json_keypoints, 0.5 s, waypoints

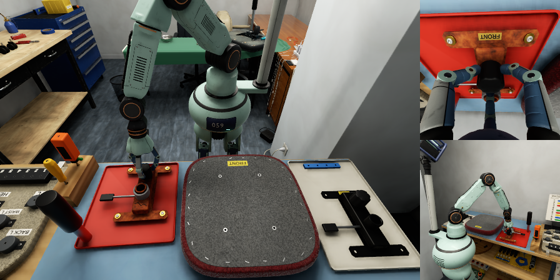R 385 -311 80, 24 -1 -97, 47 88 10, 42, tips 0 -27 146, 25 14 146, -27 16 147. Base. Camera 866 -80 679, -73 2 -68, 2 100 1
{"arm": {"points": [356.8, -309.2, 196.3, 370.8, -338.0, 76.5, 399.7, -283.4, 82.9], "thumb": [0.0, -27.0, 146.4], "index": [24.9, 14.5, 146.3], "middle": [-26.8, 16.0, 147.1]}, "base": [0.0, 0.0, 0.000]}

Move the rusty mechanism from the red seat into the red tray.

{"arm": {"points": [354.8, -309.1, 191.8, 374.4, -331.2, 73.1, 396.1, -290.1, 78.3], "thumb": [0.0, -3.1, 136.1], "index": [-9.2, -0.7, 127.3], "middle": [9.8, -3.1, 120.2]}, "base": [0.1, 0.5, -0.001]}
